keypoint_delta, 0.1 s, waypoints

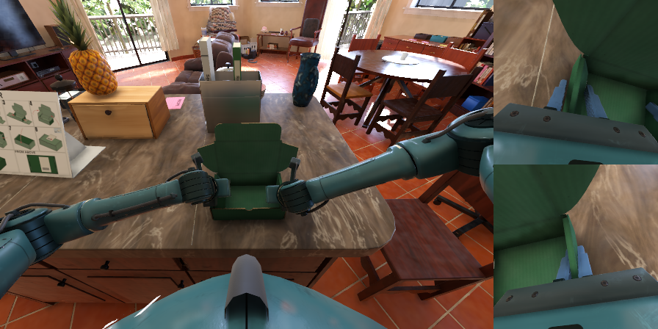R 110 484 382, 0 76 65, 100 -1 2, 9. L -95 471 378, 7 80 59, 99 -11 4, 35. Base. Head 0 43. Camera 509, 0 68 73, 100 0 0

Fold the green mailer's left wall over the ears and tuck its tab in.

R499508497507496506498496506 L506513494462492516491480517 B500500500 E501500
